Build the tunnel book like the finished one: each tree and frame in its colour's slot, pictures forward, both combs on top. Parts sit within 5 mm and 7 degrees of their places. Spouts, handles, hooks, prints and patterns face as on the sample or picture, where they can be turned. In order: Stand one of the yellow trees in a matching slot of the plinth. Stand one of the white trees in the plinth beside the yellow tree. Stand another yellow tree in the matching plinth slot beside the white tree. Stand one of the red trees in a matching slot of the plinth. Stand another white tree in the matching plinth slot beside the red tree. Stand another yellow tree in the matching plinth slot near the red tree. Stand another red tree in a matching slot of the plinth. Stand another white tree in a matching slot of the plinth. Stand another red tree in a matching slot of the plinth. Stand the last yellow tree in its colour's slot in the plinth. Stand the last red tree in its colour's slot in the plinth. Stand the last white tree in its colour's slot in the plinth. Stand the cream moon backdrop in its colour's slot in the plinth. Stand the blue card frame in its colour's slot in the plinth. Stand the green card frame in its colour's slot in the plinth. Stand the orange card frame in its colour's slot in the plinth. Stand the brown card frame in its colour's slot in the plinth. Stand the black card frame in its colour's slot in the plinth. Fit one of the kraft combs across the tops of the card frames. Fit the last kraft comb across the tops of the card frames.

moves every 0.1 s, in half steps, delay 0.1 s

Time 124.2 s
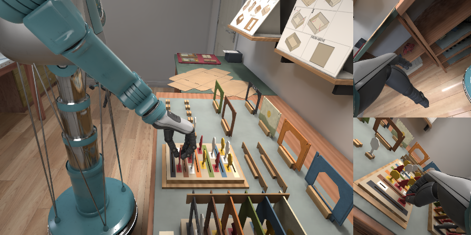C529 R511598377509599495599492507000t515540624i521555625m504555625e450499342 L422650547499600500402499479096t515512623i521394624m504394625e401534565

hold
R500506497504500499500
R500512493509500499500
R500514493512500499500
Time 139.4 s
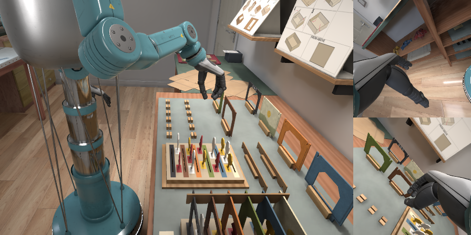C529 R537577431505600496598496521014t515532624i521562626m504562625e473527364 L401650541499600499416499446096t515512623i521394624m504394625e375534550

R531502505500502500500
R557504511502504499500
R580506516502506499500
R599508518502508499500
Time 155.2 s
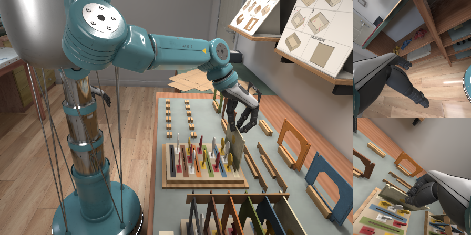C529 R552583390497600496599503488000t515536625i521550625m504553624e469519355 L401650541499600499416499446096t515512623i521394624m504394625e375534550

R500508493507500500500
R500504493506500501500
hold
hold
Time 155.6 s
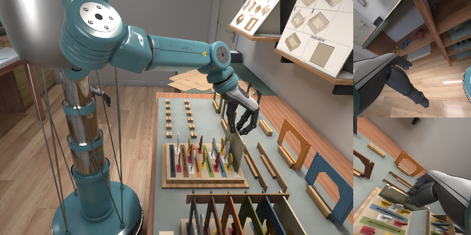C529 R552584389496600499599504488000t515536625i521550625m504553624e468518354 L401650541499600499416499446096t515512623i521394624m504394625e375534550

hold
R502506499
R500510497503500500500
R500512497504500502500
R500510497t501505499
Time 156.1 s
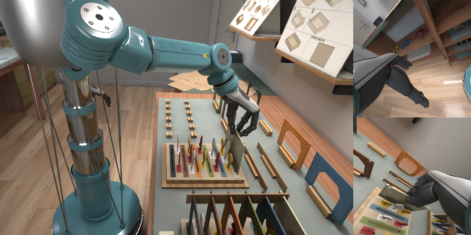C529 R552585389496600501599504488000t515536625i521550625m504553624e469519354 L401650541499600499416499446096t515512623i521394624m504394625e375534550

R502506499501500502500t500502500m500499500
Rt500499500m500501500
R500500500t500499500i500502501m500502500
Rt500498500i500503501m500503500
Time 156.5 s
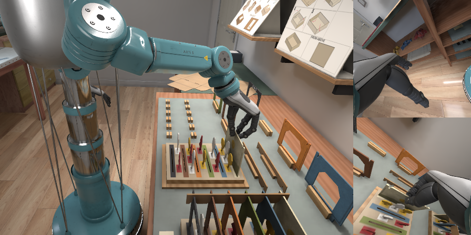C529 R552586389495600501599505488001t514535625i521549625m504554624e469519354 L401650541499600499416499446096t515512623i521394624m504394625e375534550

Rt500498499i500505501m500503500
Rt501495499i500512502m500506500
Rt501496499i500514501
Rt501499500i500510500m500504501
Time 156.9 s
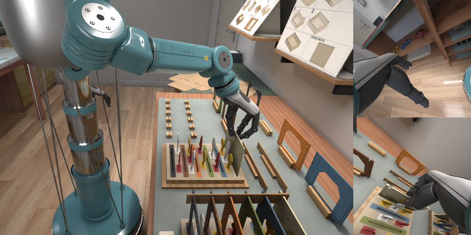C529 R552586389495600501599505488009t515531625i521554627m504558624e469519354 L401650541499600499416499446096t515512623i521394624m504394625e375534550

Ri500505498
hold
Rt500501500
hold
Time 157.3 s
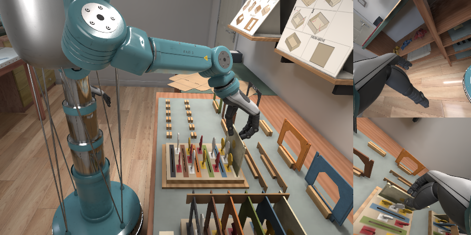C529 R552586389495600501599505488015t515531625i521562625m504561625e469519354 L401650541499600499416499446096t515512623i521394624m504394625e375534550

R500492500
R500482500
R500468500e506480484
R500458500
R500462500
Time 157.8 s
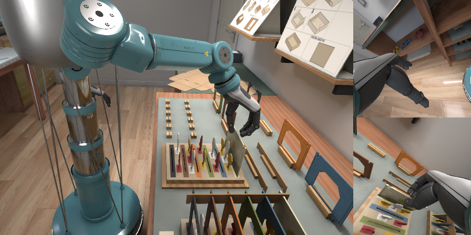C529 R552583389495600501599505488015t515532625i521562625m504561625e469517353 L401650541499600499416499446096t515512623i521394624m504394625e375534550

R500474500
R500488500
hold
hold
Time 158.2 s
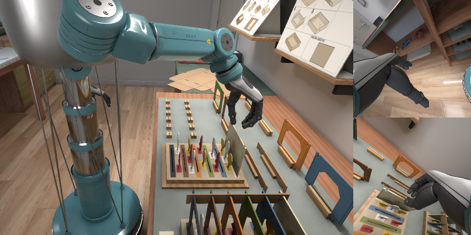C529 R552577389495600501599505488015t515532625i521562625m504561625e470514351 L401650541499600499416499446096t515512623i521394624m504394625e375534550

hold
R500498500 L500504500e490502497
L500508500e478508493
Re501506494 L497514500e475514493
Re501510494 L500520500e475520493
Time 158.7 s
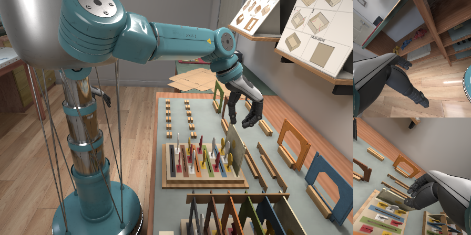C529 R552576389495600501599505488015t515532625i521562625m504561625e470514350 L401651541499600499416499446096t515512623i521394624m504394625e373535549

Re501514492 L500524500e477524492
Re501516492 L500528500e478530493
R500498500e501520492 L500534500e480534492
Re501522492 L500538500e481538491
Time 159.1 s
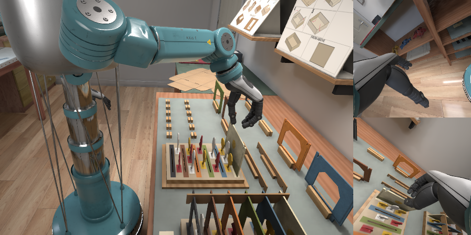C529 R552576389495600501599505488015t515532625i521562625m504561625e470517349 L401656541499600499416499446096t515512623i521394624m504394625e368540548

Re503524490 L500540500e484540492
Re504526492 L500540500e485542493
Re503528493 L500542500e486542490
Re504526495 L500544500e487544489
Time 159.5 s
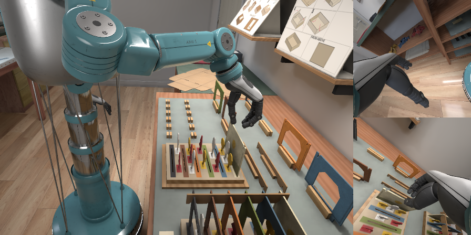C529 R552576389495600501599505488015t515532625i521562625m504561625e471522347 L400665541499600499416499446096t515512623i521394624m504394625e365548546

Re504528495 L499544498e489544491
Re504530495 L499542498e488542494
Re503532498 L502538499e488540494
Re503530498 L501536502e490536493
